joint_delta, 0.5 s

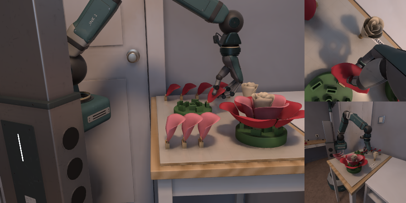R joints 61 30 91 58 3, 312 -422 82, -26 54 -80, 34 -72 -60, 0, tips 15 38 124, 21 51 125, 4 50 123. Torso joints 477. Base. Camera -610 -664 329, 85 46 -27, 46 -88 -5

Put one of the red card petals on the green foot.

R501512472514499525t500487500i500517500m500516502
